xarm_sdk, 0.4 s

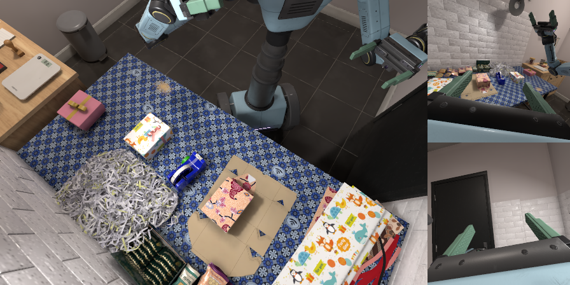R 351 -301 583, 58 68 46, 73 -68 9, 110. L 422 80 367, 29 -95 -7, -96 -28 -8, 110. Camera 758 -396 838, -38 4 -93, 16 99 -3
right.set_servo_cartesian([350.6, -301.1, 583.5, 11.1, -62.1, -143.0])
right.set_gripper_position(850)
left.set_servo_cartesian([422.1, 80.1, 367.0, -132.6, -84.1, -120.7])
left.set_gripper_position(850)

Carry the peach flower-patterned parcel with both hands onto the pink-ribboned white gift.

right.set_servo_cartesian([408.4, -392.1, 593.1, -24.4, -45.1, -126.4])
left.set_servo_cartesian([422.2, 79.9, 367.0, -132.5, -84.1, -120.8])
